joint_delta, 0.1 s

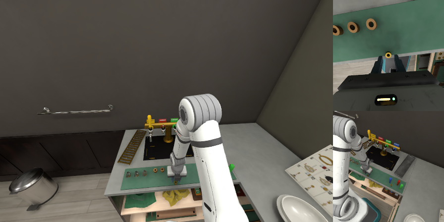R joints -25 34 135 0 11 16, 388 150 54, 0 0 -100, 16 -99 0, 33. Torso joints 552. Base. Camera 12 162 806, 84 11 -53, 13 -99 0

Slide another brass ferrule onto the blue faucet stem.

R498533494499472500500 B500500500
